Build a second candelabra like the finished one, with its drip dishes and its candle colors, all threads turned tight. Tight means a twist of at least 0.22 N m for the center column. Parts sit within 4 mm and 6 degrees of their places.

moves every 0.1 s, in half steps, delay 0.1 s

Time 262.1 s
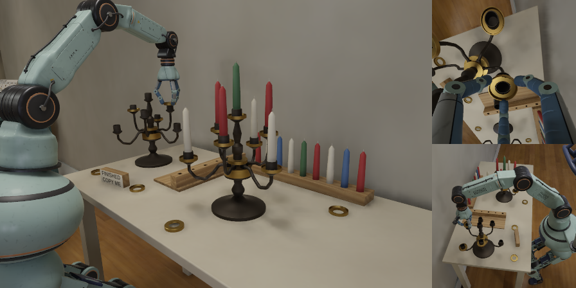C516 R449549608499600499600501496049t500468646i525514646m469518646e406469535

R499512498
R497510500
R497510500
R497512500
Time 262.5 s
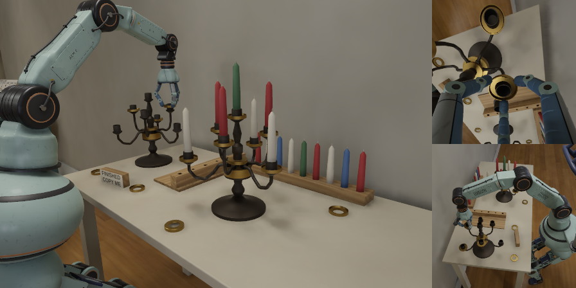C516 R448552608499600499600501496049t500468646i525514646m469518646e406469536

R499512498
R499512498
R499510498
R499508498
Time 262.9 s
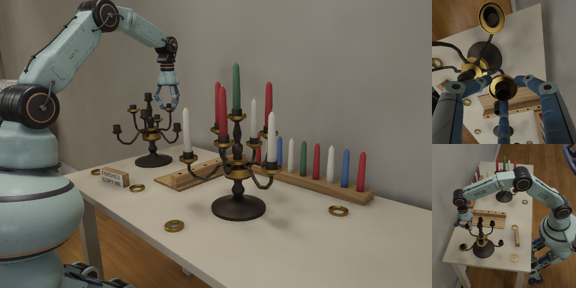C516 R448554608499600499600501496049t500468646i525514646m469518646e407469536

R500506500
R500498500
hold
hold
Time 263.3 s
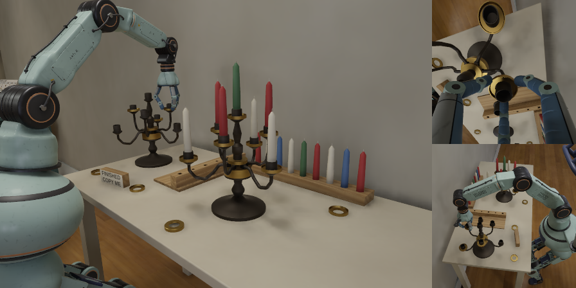C516 R448554608498600499600502496049t500468646i525515646m469518646e407469536

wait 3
Rt500503499i496498498m504497499
Rt500501500i499500500m501500500
Rt500498500i502501500m498501500
Rt500496500i504502500m496502500
Rt500491500i510505500m493504500
Ri510506500m494503500
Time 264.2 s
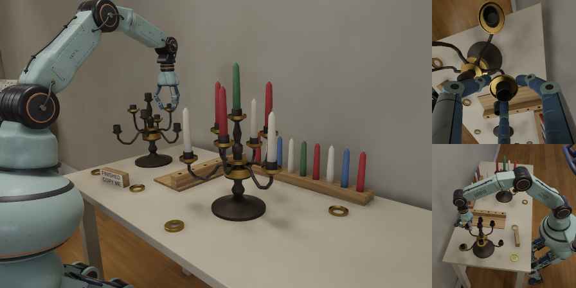C516 R448554607498600499600501496058t500464646i530517646m466520647e407469536

Rt500495500i507504500m499501500
Ri503502500m501499500
R500496500
R500488500
